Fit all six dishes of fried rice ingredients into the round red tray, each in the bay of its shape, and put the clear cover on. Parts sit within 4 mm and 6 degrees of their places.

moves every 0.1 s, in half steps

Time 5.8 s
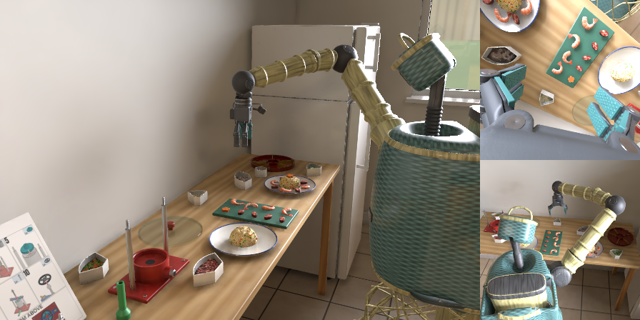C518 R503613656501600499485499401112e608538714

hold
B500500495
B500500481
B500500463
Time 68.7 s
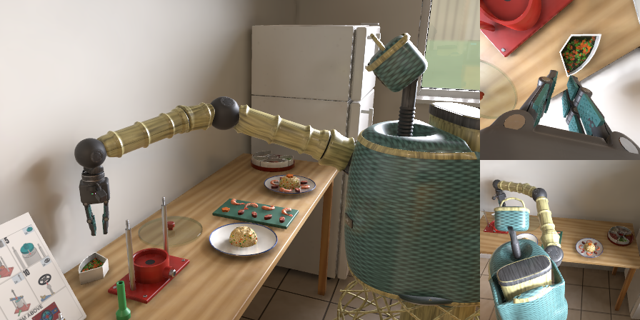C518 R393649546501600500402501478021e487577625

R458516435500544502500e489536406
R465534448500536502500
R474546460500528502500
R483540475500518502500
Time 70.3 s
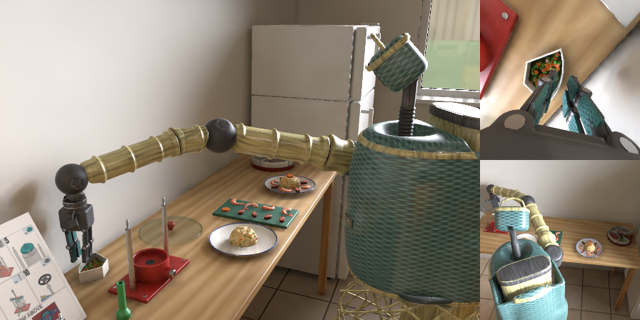C518 R385664532500600500400500506021e483591601

R502530498
R500522500
R500514500500500500479e496514503
R502508498
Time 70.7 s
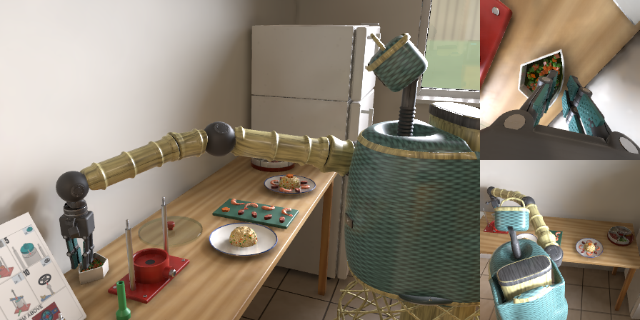C518 R385668532500600500400500506021e483594601

R502502498
hold
R500496500
R500484502
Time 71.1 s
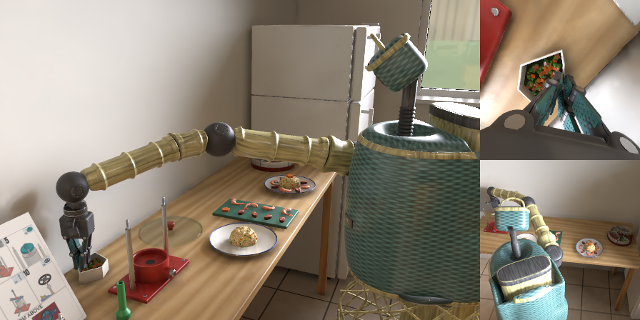C518 R385668532500600500400500506005e483594601

R500466502
R503438505500496500500
R508420511500488500500
R515428522500476500500e505460536
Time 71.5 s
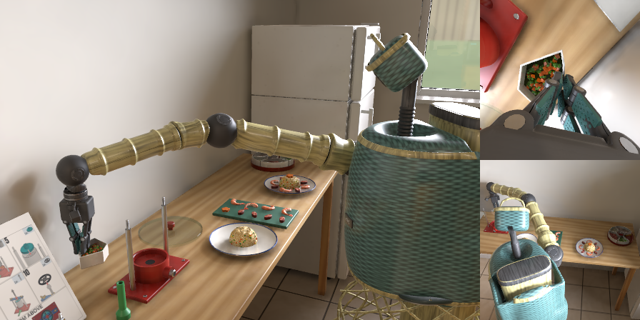C518 R386657533500600500400500502005e484587603

R519448535500464498500
R526476550500450498500
R535490562500436498500
R546496576500424498500e510476612
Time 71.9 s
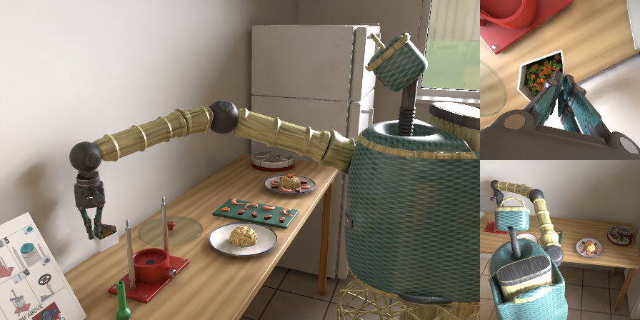C518 R393650546499600500409500458005e486579619

R554498587500416498500e515484627
R563500601502410498500e524488638
R574498612502408498500e533488644
R583496620501410496500e545496652
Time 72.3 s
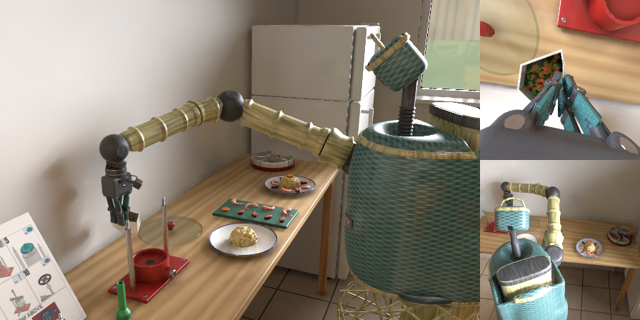C518 R408650569499600500457499410005e491575650

R589498627501410496500e556502654
R593500626501410496500e565508650
R598500623502410498500e572514643
R602498620502410498500e581520637
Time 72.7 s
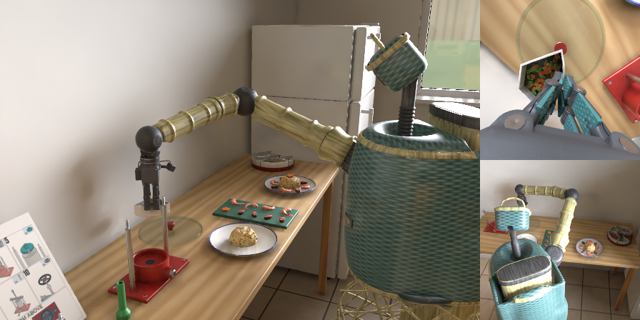C518 R426650593499600500516500401005e506577684

R603498618502408498500e585526626
R605500616504408497500e592534620
R608500613503410495500e599540615
R610500608501410496500e606546609
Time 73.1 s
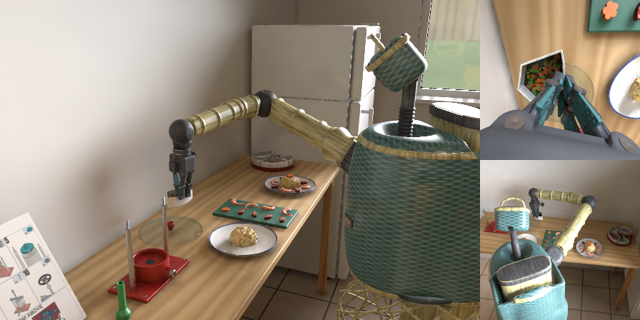C518 R452650621499600499581500441005e527584712

R611500606502410498500e615550603
R610500602504410497500e617556593
R608498592504410497500
R598498582502410498500
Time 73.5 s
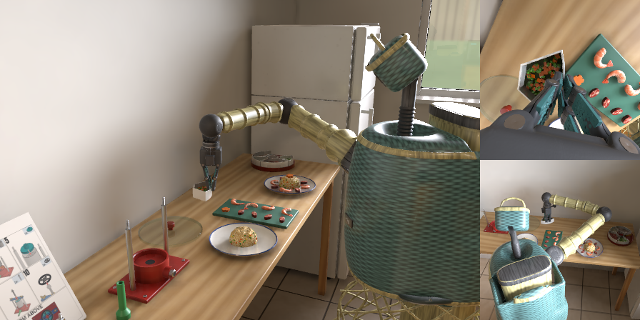C518 R473650641499600500600501498005e553596732

R590500572502410498500
R577500560502418498500
R565500550504426497500
R553498538502440498500
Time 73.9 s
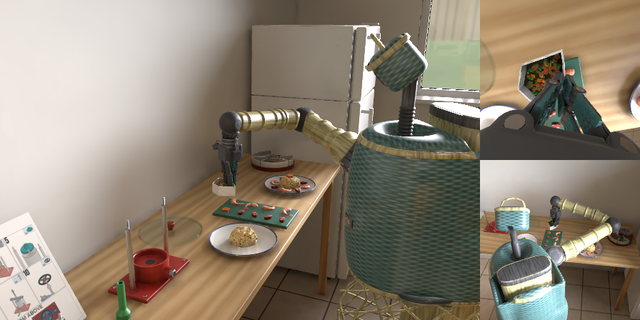C518 R492650656500600500578500562005e573608742

R540498529502454498500
R526498519502470500500
R515500511500482500500
R509500504
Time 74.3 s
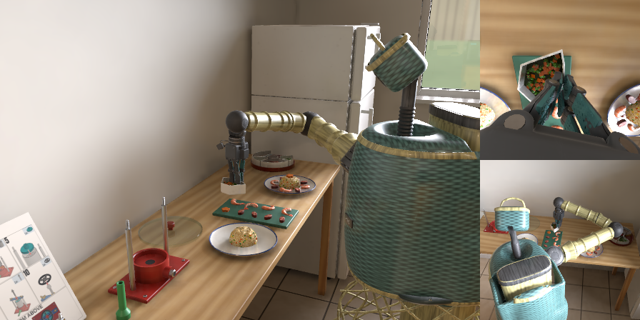C518 R497650660500600500564500577005e581614744

R504498501500498500500
hold
R500498498
hold
R500498498
R497498496
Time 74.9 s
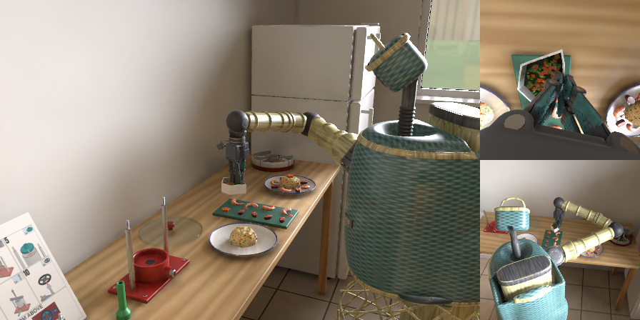C518 R498650660500600500564500577005e581614744

hold
hold
hold
R502498500
B500500494
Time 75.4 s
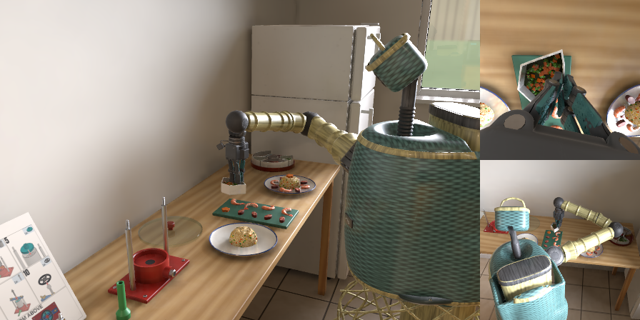C518 R497650660500600500564500577005e581614744

B500500483
B500500471
R502498502 B500500460
B500500449
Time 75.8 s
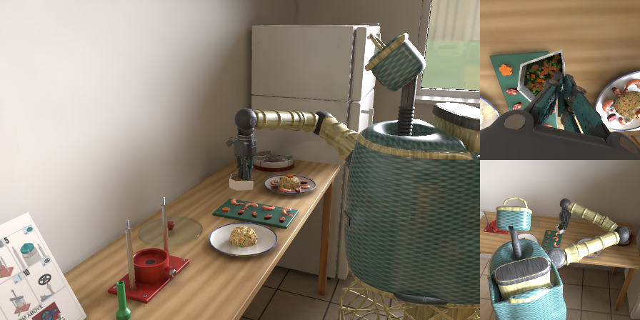C518 R506650671500600500570500572005e596614748

R502498500 B500500440
R502498500 B500500434
R502498500 B500500429
B500500426
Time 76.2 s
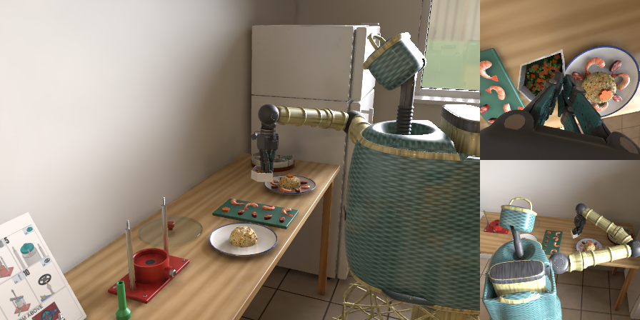C518 R533650697500600500584500554005e634614752

B500500425
B500500426
B500500429
B500500434
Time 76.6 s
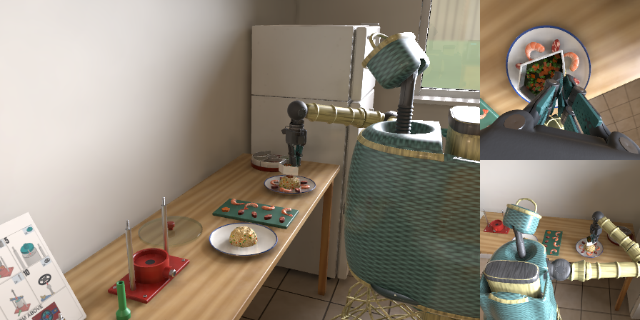C518 R566650716500600500594500534005e676614747

B500500441
B500500449
B500500459
R498498498 B499500471
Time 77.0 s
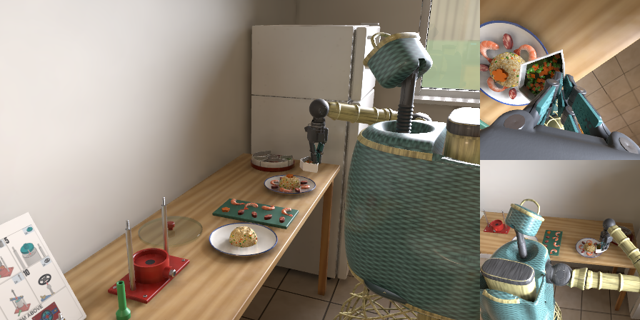C518 R587650724500600500598500521005e705614738

B499500483
R495498497
hold
hold
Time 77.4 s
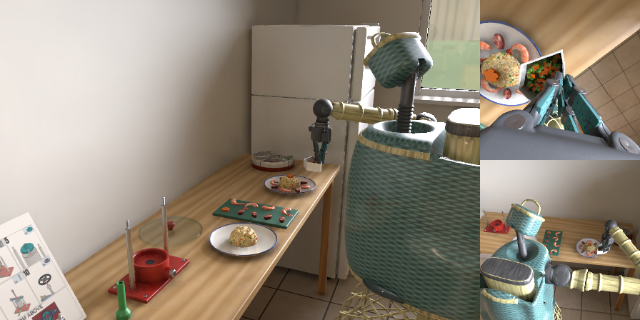C518 R591650725500600500598500518005e710614736

hold
R497496505500498500500
R493496514500496500500
R487496527500494500500
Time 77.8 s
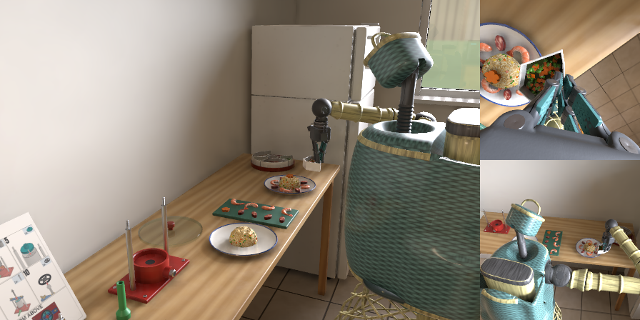C518 R590650728500600500598500520005e709613736

R482498540500490500500
R477498556500486500500
R470498571502482502500
R462496587502478502500
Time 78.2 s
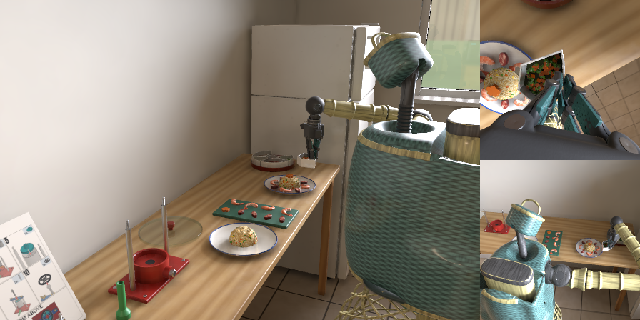C518 R584650742500600500595500532005e705610738

R457496600502474500500
R450498616502470500500
R446498629502468502500
R443496634502466502500e429468521
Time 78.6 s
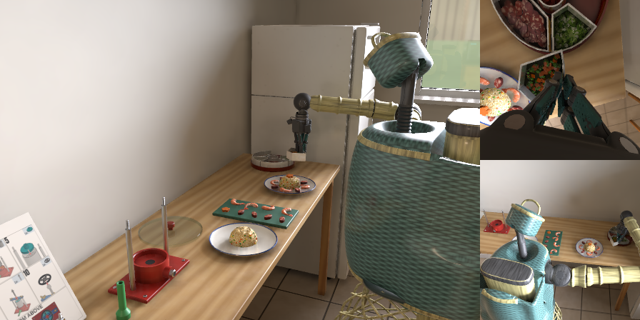C518 R573650768500600499585500553005e693603742

R443496632502466502500e420472520
R447498621502468500500e418476519
R454496607504472501500e425474513
R459496590504476501500e431480510
